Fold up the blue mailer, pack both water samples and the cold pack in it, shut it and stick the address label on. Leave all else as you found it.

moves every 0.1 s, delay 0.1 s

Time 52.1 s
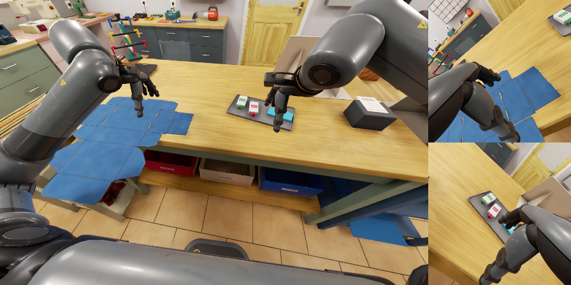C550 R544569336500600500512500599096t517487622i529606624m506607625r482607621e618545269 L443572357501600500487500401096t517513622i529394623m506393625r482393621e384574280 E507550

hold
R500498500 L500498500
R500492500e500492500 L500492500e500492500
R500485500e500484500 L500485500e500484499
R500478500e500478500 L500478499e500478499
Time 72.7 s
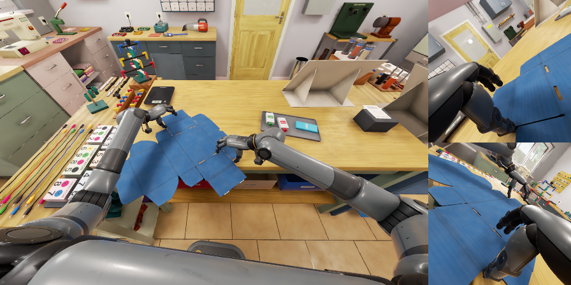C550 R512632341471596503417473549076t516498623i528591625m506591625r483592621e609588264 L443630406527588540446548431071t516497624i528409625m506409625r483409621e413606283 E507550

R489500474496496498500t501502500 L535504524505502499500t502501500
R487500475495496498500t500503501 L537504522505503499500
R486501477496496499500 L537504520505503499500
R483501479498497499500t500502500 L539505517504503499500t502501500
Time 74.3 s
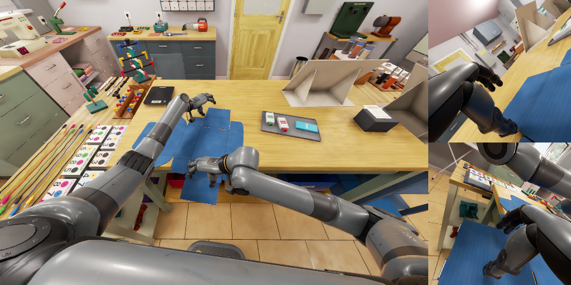C550 R485629313474596494413479545073t517502624i528591625m506591625r483592621e598599264 L493626424538580546437559450074t519499623i528409625m506409625r483409621e440594305 E507550

hold
Lt499499500
hold
R504499510502501500500 L497499491499501501500
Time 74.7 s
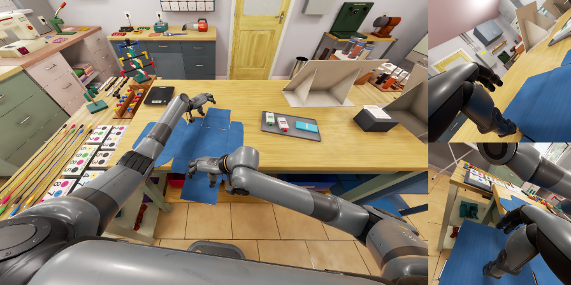C550 R485629313474596494413479545073t517502624i528591625m506591625r483592621e599599263 L493627424538580546437559450073t517499623i528409625m506409625r483409621e440594305 E507550

R511498529504504501500 L490499476496502502500
R516497543506507502500 L485500465494504502500
R518496548507508502500 L484500461494505502500
R519497548507507502500 L485500461494505503500
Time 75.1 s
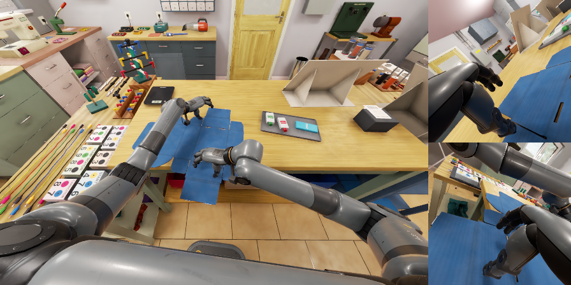C550 R490628327472596502417474549073t517502624i528591625m506591625r483592621e599598265 L489626413537584540433554449073t517498623i528409625m506409625r483409621e434601298 E507550

R518497547507507502500 L486500461494505503500
R518496548507508502500 L485500461493505502500e481512476
R518497547506508502500 L484499462493505502500
R517497547507508502500 L485500462494505503500
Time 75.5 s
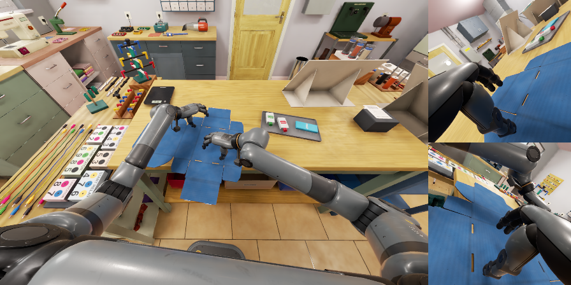C550 R499627351470594516425466556073t517502624i528591625m506591625r483592621e598596269 L481626394536589529427546449073t517498623i528409625m506409625r483409621e422608285 E507550

R517496547507507501500 L485500462494505503500
R518496546507507501500 L485500462493506502500
R518497547507508502500 L485499462493506502500
R517498547507508502500 L484500462493505503500
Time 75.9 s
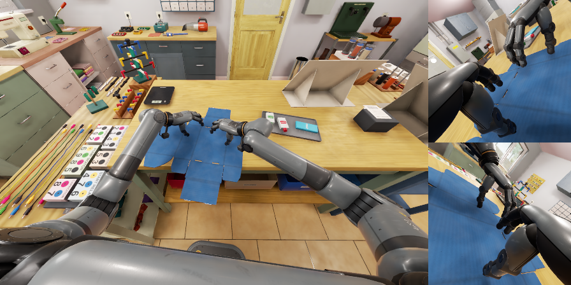C550 R507625372470591528432459561072t517502624i528591625m506591625r483592621e595595274 L474626377534592518422539451073t517498623i528409625m506409625r483409621e413610275 E507550

R517497547507508502500 L485500462493505503500
R517497547507508502500 L485500461493505502500
R517496546507507502500 L485499462493505502500
R518496548507507502500 L484500461493505502500
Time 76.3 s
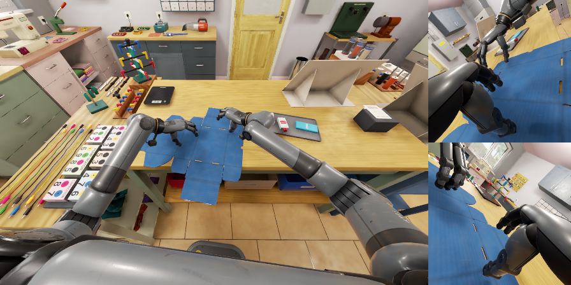C550 R514624393471587540440451563072t517502624i528591625m506591625r483592621e589593281 L467627360531595507417531453073t517498623i528409625m506409625r483409621e405609265 E507550

R517497547507508502500 L485500462494505502500
R517497547507508501500 L485500462494506503500
R516497547507508501500 L484500462493506503500
R513497537506506501500 L488500470494504502500e492497482
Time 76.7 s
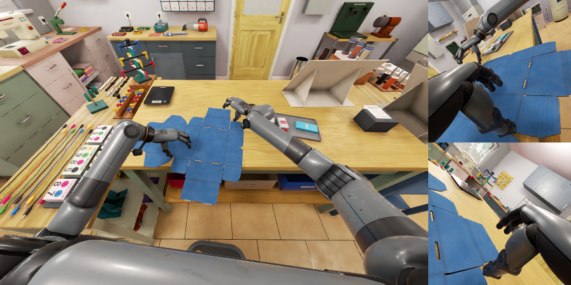C550 R521622411474582550448444564072t517502624i528591625m506591625r483592621e583589288 L461627345528596499413524457073t517498623i528409625m506409625r483409621e400608257 E507550

R506499518503503501500 L495500486
L499499497
R501500500
L500500500
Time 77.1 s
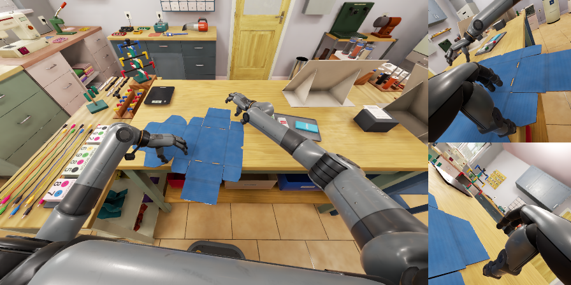C550 R524622418475580554451441564072t517502624i528591625m506591625r483592621e577584293 L459627339526596494412522458073t517498623i528409625m506409625r483409621e398607252 E507550

R498504500 L499505500
R496512499 L499514499
R496515499 L499517499
R498512500 L500513500
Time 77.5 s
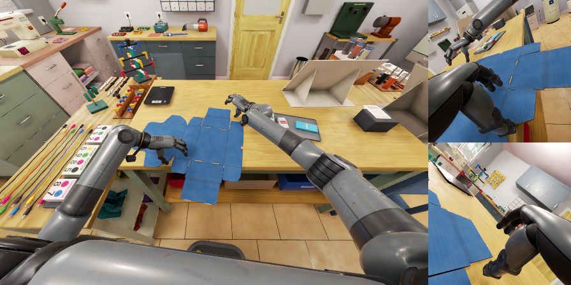C550 R523626418475580554451441564072t517502624i528591625m506591625r483592621e576585294 L459631339526596494412522458073t517498623i528409625m506409625r483409621e399608251 E507550

R500508500 L500508500
R501507500 L500507500
R501505500 L500505500
R500504500
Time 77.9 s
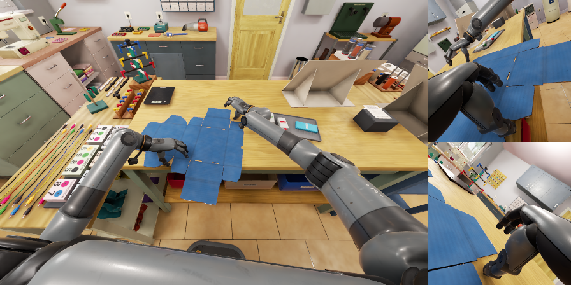C550 R523628418475580554451441564071t517503624i528591625m506591625r483592621e575584295 L458633340526596495412521458073t517498623i528409625m506409625r483409621e399608252 E507550

L500505500
hold
hold
R495504497500499500500t500498499 L502504505
R491504493499498500500t500497499 L504502509501500498500
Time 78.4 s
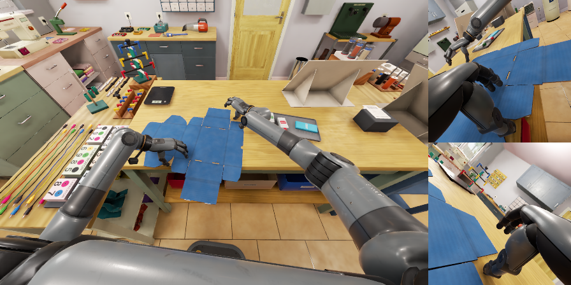C550 R523628418475580554451441564071t517504624i528591625m506591625r483592621e575584295 L458633340525597494412521458072t517498623i528409625m506409625r483409621e399608252 E507550

R489503492498498500500 L506501512502499498500t499499501
R492503490498498500500 L504500513502498498500t498497501
R502503481497496500500t501496500 L495500516502496498500
R514503471496495500500t502495500 L485500519503494497500t497497500
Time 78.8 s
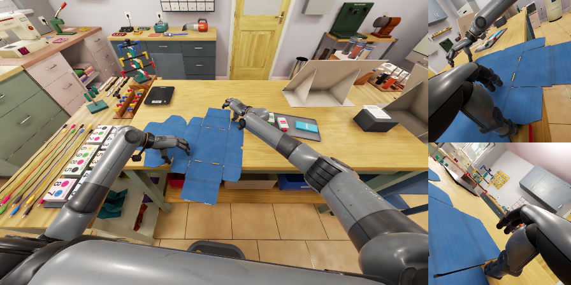C550 R519629414474582551448443564070t516504623i528591625m506591625r483592621e578588291 L460633344527596496413523457074t518499624i528409625m506409625r483409621e400609255 E507550

R520503464495494499500 L482500521503493498500t497498500
R519503461494493499500 L482500521503493498500
R515504461493492499500t501494500e539484483 L483500522504493498500
R512504461493492499500e534483484 L484500523504493499500t499501500
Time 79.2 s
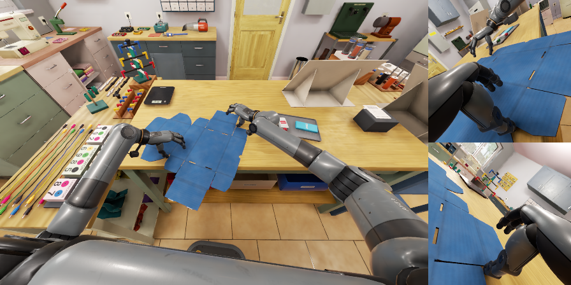C550 R527629399471585543442448563071t517503623i528591625m506591625r483592621e595585283 L452632354530595503418527449071t516496624i528409625m506409625r483409621e400609257 E507550

R509504460493493499500e530485483 L486500523504493499500
R507504459493493499500e526487482 L488500523504493499500t499502499
R505504459493492499500 L491501524504494499500
R501504459493492499500 L493501525504494499500t499502499
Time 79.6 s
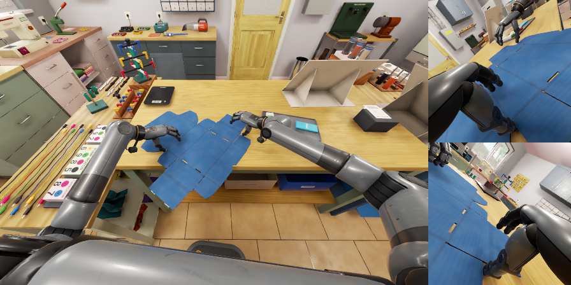C550 R530630382468589532434455560073t517502624i528591625m506591625r483592621e606579275 L447632364530595511424531442072t516497624i528409625m506409625r483409621e402609261 E507550

R498504459493492499500 L494501525504494499500
R495505459493492498500 L496501524504495499500
R493504459493492498500 L498501523504495499500
R491504460493493498500t501497499 L499501524504495499500t499500500
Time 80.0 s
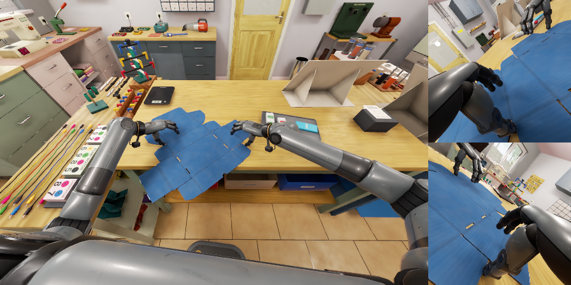C550 R530630367468592522428461557073t517501624i528591625m506591625r483592621e611577270 L445632373531594517429535439073t517499623i528409625m506409625r483409621e404609265 E507550

R489504461493493498500 L501501524504496499500
R486504462493493498500 L502501524504496499500
R483502463493493498500t501499500 L504501522504496499500
R481501464494494498500t501500500e504495497 L507501521505497499500t499499501
